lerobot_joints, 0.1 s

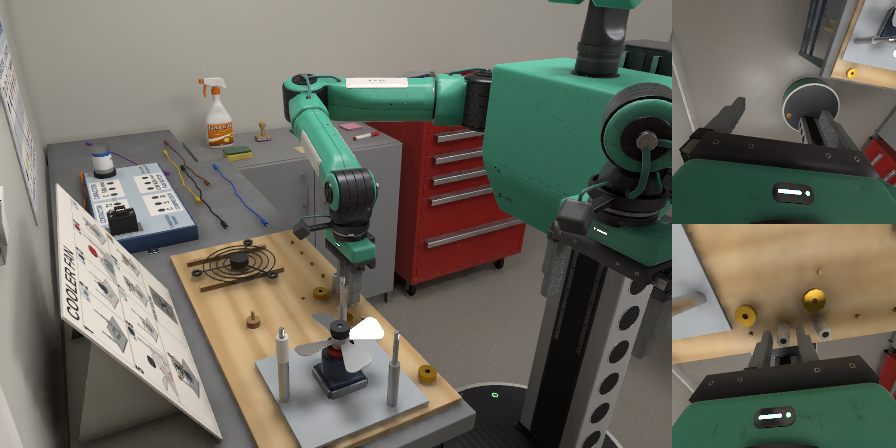R joints 90 32 -102 113 -95 79 -99, 496 -91 45, 0 0 -100, 0 -100 0, 35. L joints 113 73 -91 123 107 -103 52, 436 356 264, 0 0 -100, 0 -100 0, 110. Torso joints 621. Base. Camera 903 650 605, -41 -80 -44, -89 45 1
{"right_j1.pos": 90.1, "right_j2.pos": 32.4, "right_j3.pos": -102.0, "right_j4.pos": 113.3, "right_j5.pos": -94.8, "right_j6.pos": 78.9, "right_j7.pos": -98.8, "right_grip.pos": 32, "left_j1.pos": 112.6, "left_j2.pos": 72.9, "left_j3.pos": -91.2, "left_j4.pos": 123.0, "left_j5.pos": 107.0, "left_j6.pos": -103.2, "left_j7.pos": 52.0, "left_grip.pos": 100, "t1.pos": 620.8, "forward.pos": 0.0, "left.pos": 0.0, "turn_left.pos": 0.0}

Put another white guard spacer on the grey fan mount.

{"right_j1.pos": 90.1, "right_j2.pos": 32.3, "right_j3.pos": -102.5, "right_j4.pos": 113.2, "right_j5.pos": -95.1, "right_j6.pos": 78.4, "right_j7.pos": -98.7, "right_grip.pos": 32, "left_j1.pos": 112.6, "left_j2.pos": 72.9, "left_j3.pos": -91.2, "left_j4.pos": 123.1, "left_j5.pos": 107.0, "left_j6.pos": -103.2, "left_j7.pos": 52.0, "left_grip.pos": 100, "t1.pos": 621.1, "forward.pos": 0.0, "left.pos": 0.0, "turn_left.pos": 0.0}
